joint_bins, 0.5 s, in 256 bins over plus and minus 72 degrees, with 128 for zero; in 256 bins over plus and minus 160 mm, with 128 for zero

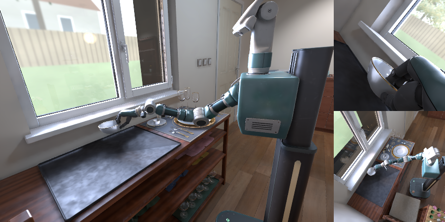R joints 49 11 -35 73 28 -37 5, 767 31 881, 51 25 -82, 73 37 57, 0, tips 17 39 124, 24 53 125, 4 52 124, -13 54 121, -27 66 109. Torso joints 603. Base. Camera 104 696 1245, 43 -85 -31, -90 -43 -7

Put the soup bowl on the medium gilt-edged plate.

100 134 144 172 83 102 159 0 127 128 129 128 128 128 128 128 128 128 128 128 130 128 128 128 128 128 128
